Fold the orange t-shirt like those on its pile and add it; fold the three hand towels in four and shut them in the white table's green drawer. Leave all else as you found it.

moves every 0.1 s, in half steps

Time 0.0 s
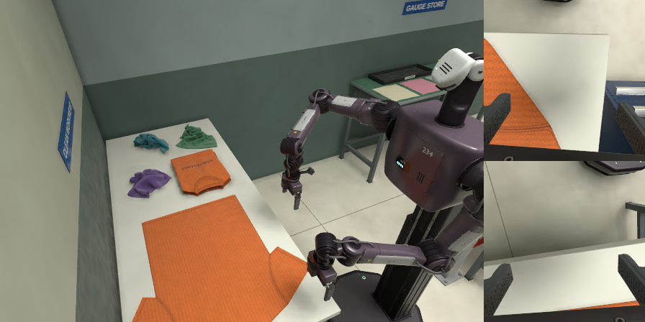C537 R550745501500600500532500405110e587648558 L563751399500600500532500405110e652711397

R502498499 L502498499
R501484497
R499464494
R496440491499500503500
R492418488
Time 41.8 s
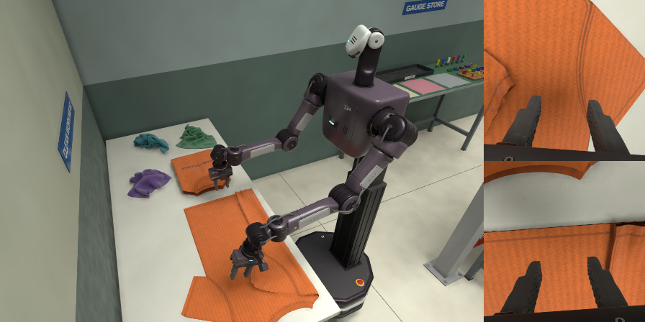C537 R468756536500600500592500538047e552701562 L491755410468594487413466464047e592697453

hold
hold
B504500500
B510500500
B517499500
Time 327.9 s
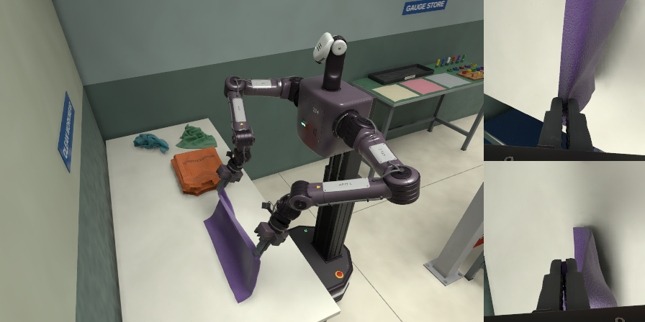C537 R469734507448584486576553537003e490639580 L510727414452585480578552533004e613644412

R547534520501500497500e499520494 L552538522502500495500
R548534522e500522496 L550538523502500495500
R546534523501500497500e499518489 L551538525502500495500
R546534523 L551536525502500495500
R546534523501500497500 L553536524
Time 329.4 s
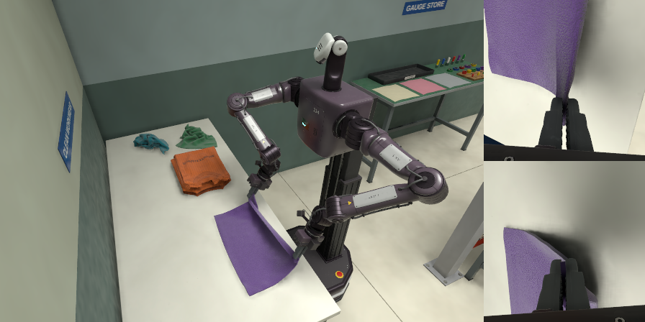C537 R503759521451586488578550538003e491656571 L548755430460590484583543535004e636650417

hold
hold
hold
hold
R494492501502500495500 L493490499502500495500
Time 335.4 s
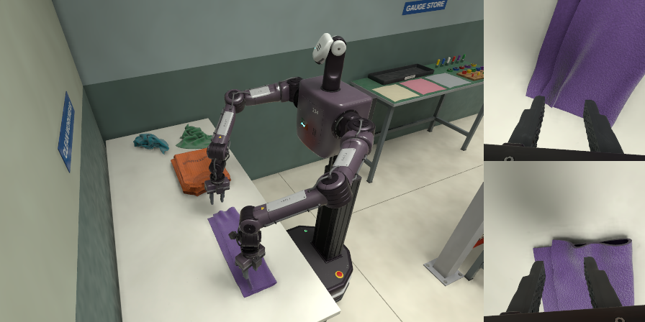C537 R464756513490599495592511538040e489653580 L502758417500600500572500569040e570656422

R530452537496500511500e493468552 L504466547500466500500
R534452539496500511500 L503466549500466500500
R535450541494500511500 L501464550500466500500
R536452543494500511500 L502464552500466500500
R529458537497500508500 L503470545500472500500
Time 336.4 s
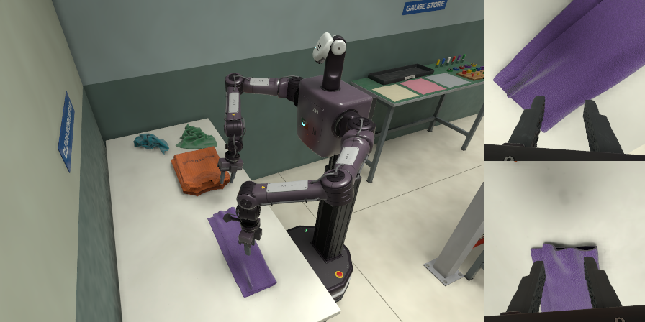C537 R475738526476597490589526537040e489643602 L502746434500600500538500593040e571654421

R499510494502500499500 L503506492500508500500
R494524483503500496500 L503514483500516500500
R489538472503500492500 L502524471500524500500
R486546465504500489500 L502530462498532501500
R484548466505500491500e498524439 L501532460499536503500e497506504
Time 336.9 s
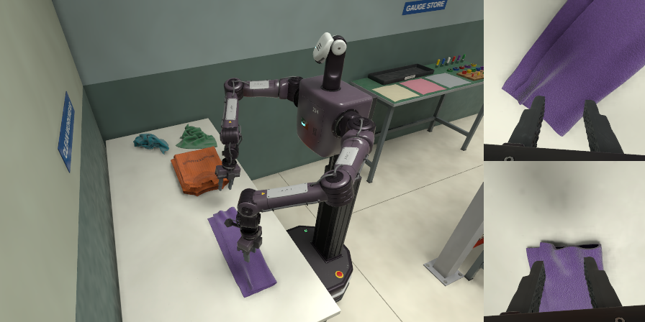C537 R473745522481598492590521537040e489648594 L502750429500600500551500586040e571655421

R487546467505500491503e501522440 L503530463501536502500e492502506
R488542470504500489500 L504526465500534500500e485506509
R490538474502500490500 L503524470500534500500
R491534480503500492500 L503524474498534501500
R492532484505500491500 L502522477498534501503
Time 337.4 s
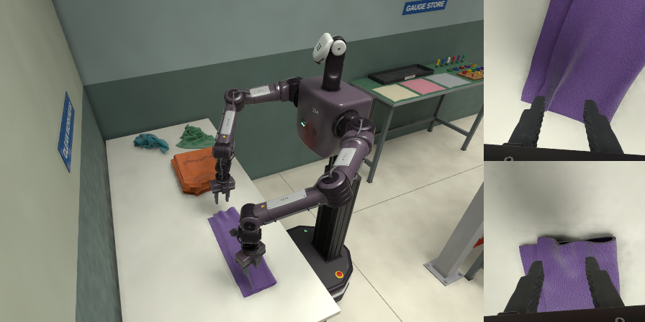C537 R469758512491600496592510538043e490654579 L502759418500600500579500562040e570656422

R494532487504500489500 L505524478500534500500
R496536491503500492500 L505530478500530500500
R495548494503498492500 L507546477498524501500
R496560495504498494500 L506558480498518501503
R496554497501500497500 L505554487500510500500
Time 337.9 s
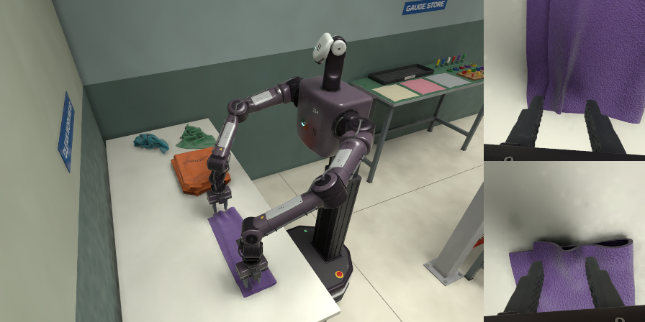C537 R467771509500600501592500539043e494663567 L503771412500600500592500540043e566661425

R500538500 L503538496
R502520504 L502518504
hold
L504498503498500501497
L504498503500500500496
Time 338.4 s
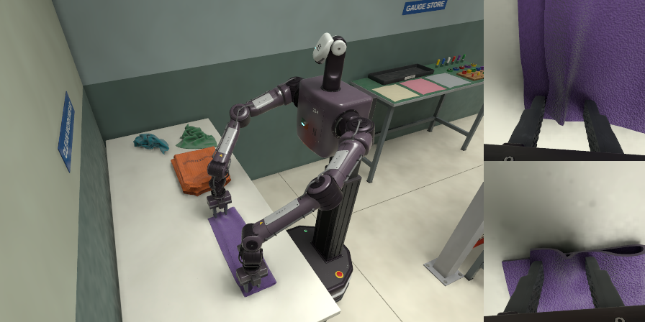C537 R467776509500600500592500539043e496667565 L504776411500600500592500538040e564664428

hold
L501498502500500500503
hold
hold
R502498504500500500492 L502498504498500501492
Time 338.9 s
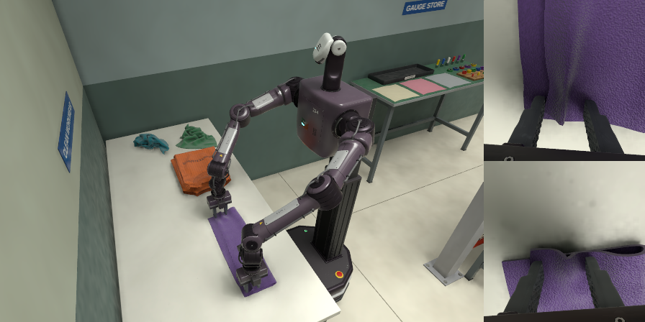C537 R467776508500600500592500539043e496667565 L504776411500600501592500538042e564664428

L504498503498500501492
L504498503500500500500
L502498504500500500492
L502498504500500500492
R502500504500500500492
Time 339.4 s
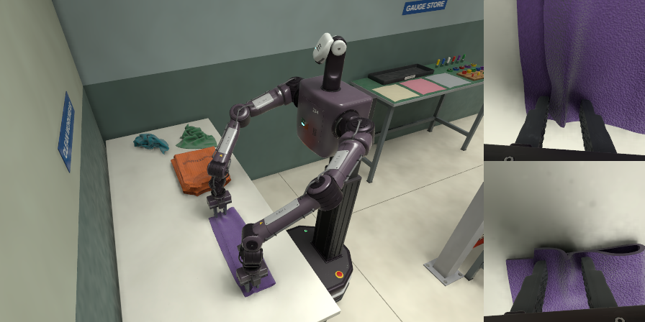C537 R467776509500600500592500539035e496667565 L504776411500600500592500538034e564664428

L502498504500500500492
R502500504500500500492 L501498502500500500492
hold
R504500503500500500492
L504500503500500500492
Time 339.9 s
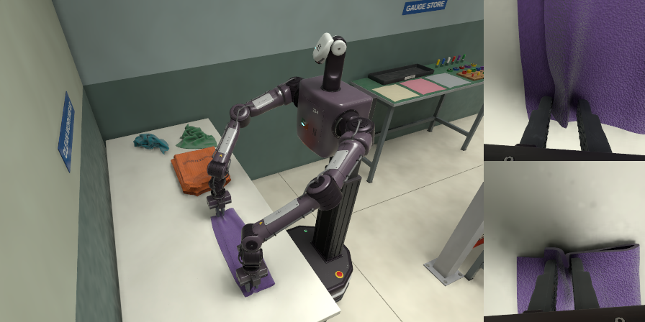C537 R467776509500600500592500539014e496667565 L503776411500600500592500538026e564664428

R504500503500500500495
L504498503498500501493
R502502504500500500497
L501498502
L501500502500500500492
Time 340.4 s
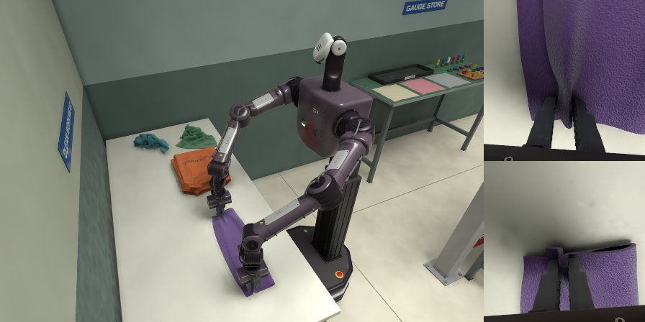C537 R467776508500600500592500539008e496667565 L504776411500600500592500538018e564664428

hold
R502502504500500500497 L502498504500500500497
hold
hold
hold
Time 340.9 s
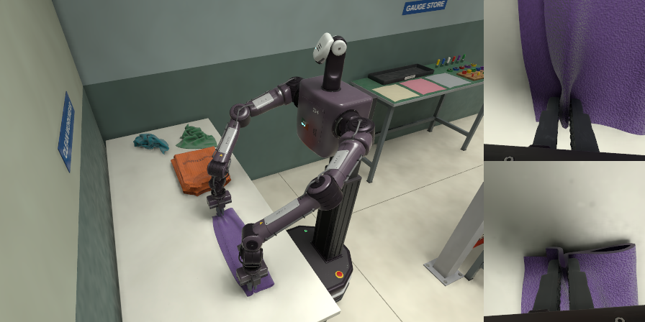C537 R467776508500600500592500539007e496667565 L504776411500600500592500538011e564664428

hold
hold
hold
L503498501500500500497
hold
hold
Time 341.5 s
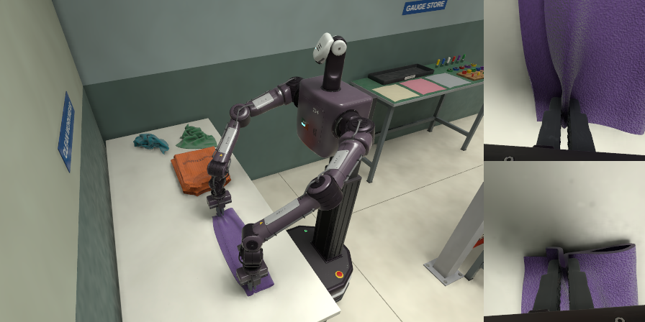C537 R467776508500600500592500539007e496667565 L504776411500600500592500538006e564664428

hold
R500484504 L501480502
R495466504 L502460499
R494456505500502500497 L502450499
R498456505 L504452503
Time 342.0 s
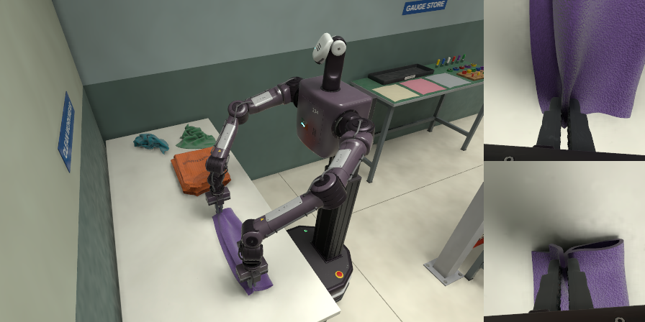C537 R466769509500600500592500538007e494663567 L503769410500600500592500538006e566660425

R500472504 L504470503
R500490504 L504488503
hold
L501498502497498499500
hold
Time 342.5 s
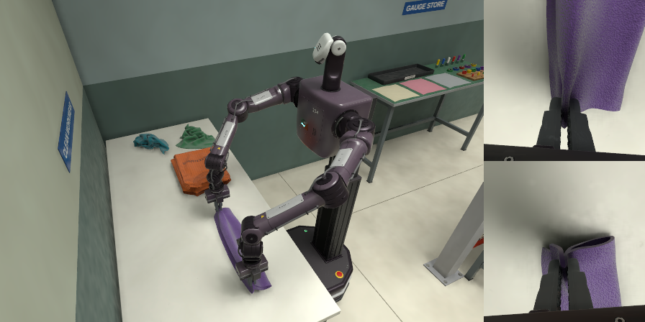C537 R465767509500600500592500538007e493661568 L503766410500600500592500539006e567658424

L502498504500500500500
hold
hold
R504488505498500501500e499486503 L504486503499500503500
R505474506495500504500e491480518 L504474503496500506500
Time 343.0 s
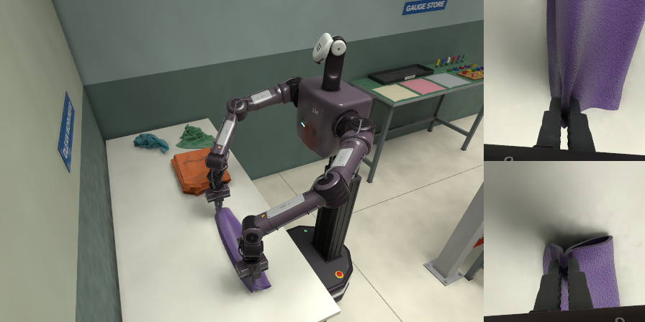C537 R466765509499600499592501538007e493660569 L503765410499600499592502539006e568658424

R507458506495500509500e489478529 L504458503493500510500
R508448507493500514500e487472533 L504448503493500514500
R505448506491498519500 L501448502493500519500
R502458504492498521500 L500458500492500521500
R493480499490500522500 L491482495490500522500
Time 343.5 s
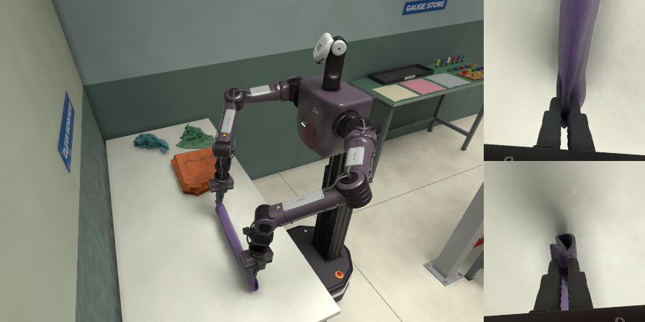C537 R467754510485599493591516538006e489652580 L504754410485599494591516538006e581651416

R484504494490500522500 L481506493490500522500
R478526495491500519500 L474528492491500519500
R475538494492500517500 L472540491492500517500
R482544495 L480546494494500511500
R495544498 L492546497497500504500
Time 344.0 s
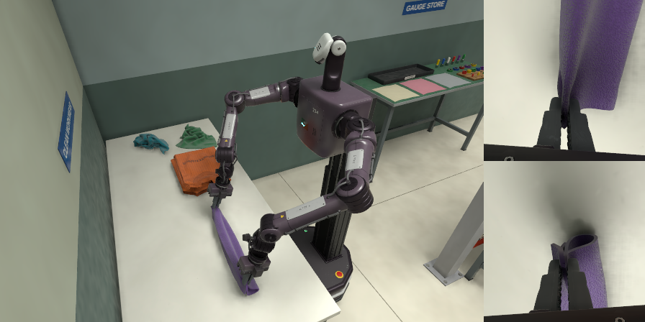C537 R461762507470595487587532537006e490657581 L497763408470594487587533536006e583656416

R510546507503500492500 L506546504503500492500
R520544510508500483500 L515542508507500481500
R519538509510500478500 L515534508510500478500
R512532507509500476500 L511528508509500476500
R509524505509500476500 L508520507509500476500
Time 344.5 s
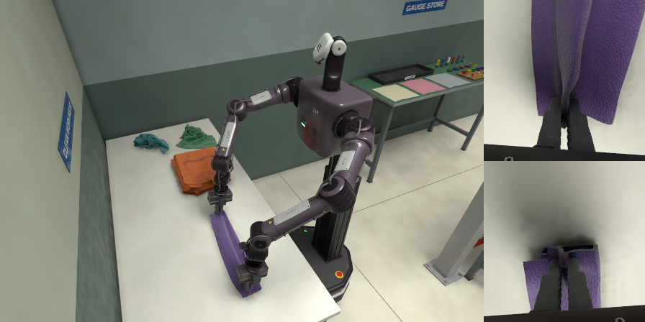C537 R464772508485599493591516538006e492664574 L499773408484599493591517538006e572662422

R508518503510500478500 L507516506509500476500
R506512504509500481500 L506510504508500479500
R506510504507500486500 L504506505506500484500
hold
hold
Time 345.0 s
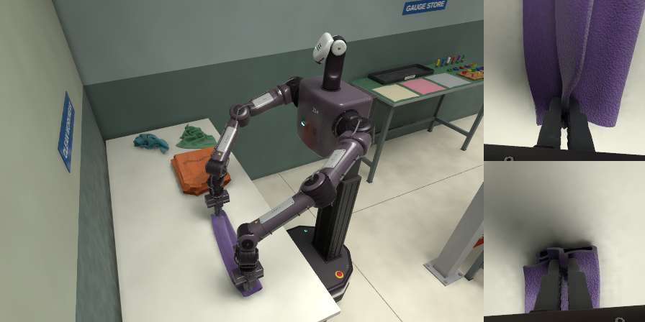C537 R464775508499600499592501538006e495666566 L499775409499600499592501539006e560665431

R507506506501500497500
hold
hold
R510494507501500502500 L509490505500500500500
R512478507500500504500e491480518 L514474507499500503500
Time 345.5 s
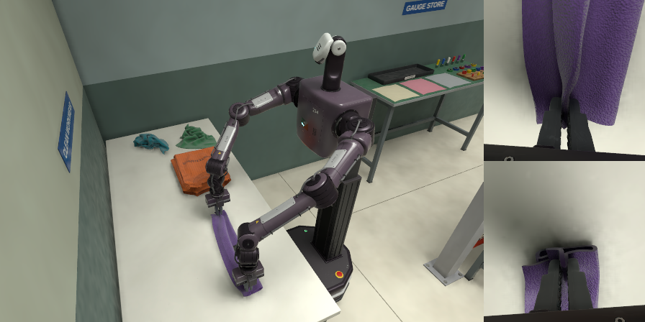C537 R465773508499600499592502538006e495666567 L500774409499600499592501538006e561664430

R519460511497500508500e481468531 L521456508497500508500
R524446513496500511500 L529444511496500511500
R530442517497500512500 L535440514494500511500
R534446520497500512500 L537444518495500513500
R536454521497500512500 L540452519497500512500
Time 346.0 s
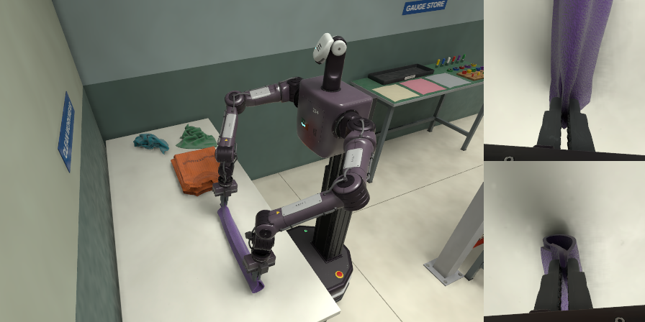C537 R473760512488599496592513538006e490656579 L509760412488599495592513538006e580654417

R541460521496498511500 L544458519496500511500
R549468524497498508500 L550466521497500508500
R554472526496500506500 L555472523498500505500
R557478526e499488521 L558476526497500504500
R557480526500500504500e498490514 L557478526497500504500
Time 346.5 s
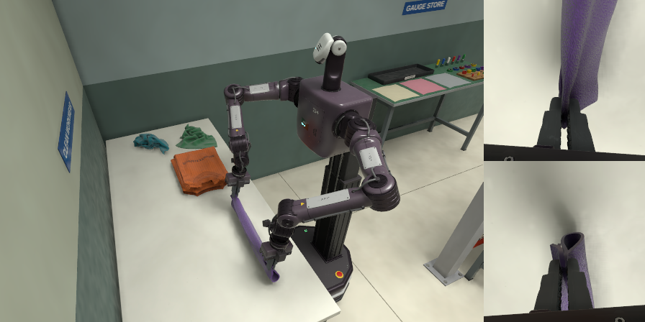C537 R487752518482598493590520538006e489652589 L523752418482598492591520537006e600650412

R558482526498500505500e501494511 L557482526497500504500
R558484526498500505500e500496509 L558484526498500505500
R554486526498500505500e501500506 L556486525499500507500
R545494521497500508500e500502500 L545494521497500508500
R520520510496500511500e501514493 L520520510495500509500
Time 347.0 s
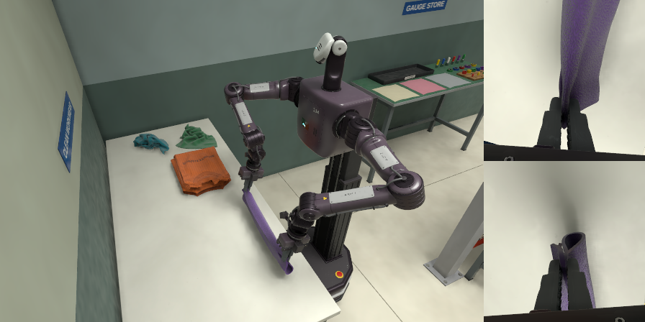C537 R500749523475596490589526538006e489651591 L536749424476597490589526537006e617649412

R496548500494500511500e502526490 L494548501494500511500
R474560492494500511500 L476558491494500511500
R466554489494500511500 L467552487494500511500
R457540485495500513500 L457538485495500513500
R449528482495500513500 L449526482493500514500
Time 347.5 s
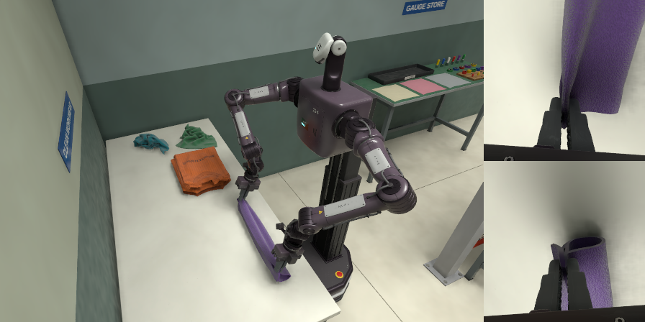C537 R491763520465593487585537536006e489658589 L528763420466593486586537536006e612653412

R443520478494500511500 L445518477493500514500
R441514477494500511500e501502488 L441514477494500511500e449510500
R439512478494500511500e499498487 L438512476496500511500
R438508476494500511500 L437508474496500511500
R438508476495500509500 L442508476495500509500
